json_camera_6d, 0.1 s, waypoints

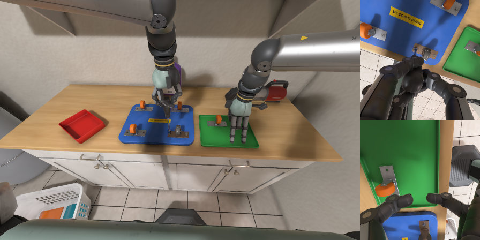R 237 17 555, -1 68 74, -5 73 -68, 20, tips 0 -20 129, 23 100 132, 0 18 131, -23 101 131. L -43 -71 481, 2 64 76, 97 -21 15, 24, tips 0 10 144, 23 -3 146, 0 -31 146, -23 10 141. Base. Camera 541, 0 -68 -74
{"right": {"position": [0.237, 0.017, 0.555], "rotation": [0.999, 0.044, -0.027, -0.050, 0.734, -0.677], "gripper": 0.020, "thumb": [0.000, -0.020, 0.129], "index": [0.023, 0.100, 0.132], "middle": [0.000, 0.018, 0.131], "ring": [-0.023, 0.101, 0.131]}, "left": {"position": [-0.043, -0.071, 0.481], "rotation": [-0.256, -0.736, 0.627, 0.967, -0.208, 0.150], "gripper": 0.024, "thumb": [0.000, 0.010, 0.144], "index": [0.023, -0.003, 0.146], "middle": [0.000, -0.031, 0.146], "ring": [-0.023, 0.010, 0.141]}, "base": [0.000, 0.000, 0.000]}

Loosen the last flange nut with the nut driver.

{"right": {"position": [0.237, 0.017, 0.555], "rotation": [0.999, 0.048, -0.024, -0.051, 0.736, -0.675], "gripper": 0.019, "thumb": [0.000, -0.020, 0.128], "index": [0.023, 0.104, 0.128], "middle": [0.000, 0.018, 0.131], "ring": [-0.023, 0.103, 0.128]}, "left": {"position": [-0.049, -0.074, 0.489], "rotation": [-0.928, -0.299, 0.224, 0.373, -0.702, 0.606], "gripper": 0.009, "thumb": [0.000, -0.004, 0.138], "index": [0.023, -0.003, 0.147], "middle": [0.000, -0.007, 0.138], "ring": [-0.023, 0.010, 0.140]}, "base": [0.000, 0.000, 0.000]}
